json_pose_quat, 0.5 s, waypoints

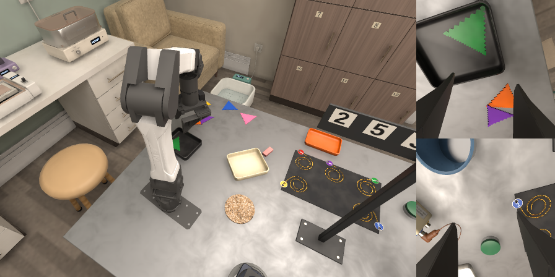R 307 -299 127, -1 1 -100, -4 100 1, 75. L 287 440 69, 0 0 -100, 49 87 0, 75. Camera -98 44 640, 52 37 -77, 58 -82 0
{"right": {"position": [0.307, -0.299, 0.127], "rotation": [0.003, 0.020, -1.000, -0.005], "gripper": 0.075}, "left": {"position": [0.287, 0.440, 0.069], "rotation": [0.002, 0.254, 0.967, -0.002], "gripper": 0.075}}

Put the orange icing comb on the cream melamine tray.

{"left": {"position": [0.363, 0.459, 0.051], "rotation": [0.002, 0.412, 0.911, -0.002]}}
